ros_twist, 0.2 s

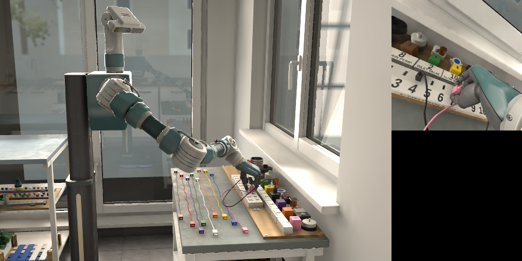R 608 -19 853, 6 13 -99, 99 -15 4, 9, tips 15 30 124, 15 65 126, 6 43 73, -10 40 65, -21 39 58. Base. Camera 187 -1615 1434, 11 97 -20, 99 -11 1

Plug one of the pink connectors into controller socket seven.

twist: {linear: {x: 0.000, y: 0.000, z: 0.005}, angular: {x: 0.00, y: 0.00, z: 0.00}}
gripper: {position: 0.014}
thumb: {thumb_x: 0.001, thumb_y: -0.005, thumb_z: -0.001}
index: {index_x: -0.005, index_y: -0.002, index_z: -0.001}
middle: {middle_x: 0.001, middle_y: 0.001, middle_z: 0.005}
ring: {ring_x: 0.000, ring_y: -0.001, ring_z: 0.005}
little: {little_x: -0.002, little_y: -0.002, little_z: 0.005}
cmd_vel: {linear: {x: 0.000, y: 0.000}, angular: {z: 0.00}}
